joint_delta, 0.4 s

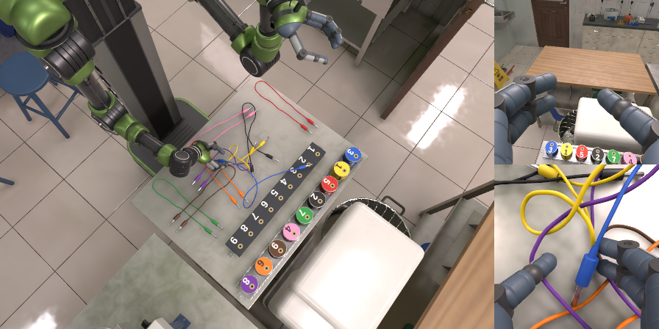R joints -5 -8 107 54 -100 39, 459 -43 30, 44 47 -76, 75 -66 3, 37, tips 0 -28 146, 12 26 147, -12 26 147. L joints -2 60 125 33 -109 101, 658 164 685, 95 12 -29, 11 -99 -5, 38, tips 0 28 145, 12 -27 147, -12 -27 147. Torso joints 623. Base. Camera 855 -362 1369, -21 26 -94, 76 65 1

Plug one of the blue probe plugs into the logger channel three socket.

R495545483518459696501t500500500i500500501m500500501 L483313540405560444498t500499501i500501500m500501500 B500500500
